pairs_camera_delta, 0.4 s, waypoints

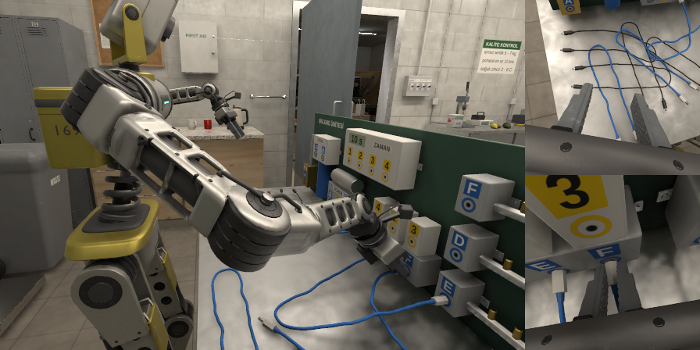R 316 215 621, 64 69 34, 20 28 -94, 12. L -93 -166 1104, 56 82 11, -22 28 -94, 46. Base. Camera 445, 1 -96 -29

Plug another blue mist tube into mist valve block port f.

R: position x=+16 y=-5 z=+0 rotation rx=+0.5 ry=+0.5 rz=-2.3 grip=-12 | L: position x=+3 y=+1 z=+1 rotation rx=+0.0 ry=-0.1 rz=+0.2 | base forward=+0 left=+0 turn_left=+0.0
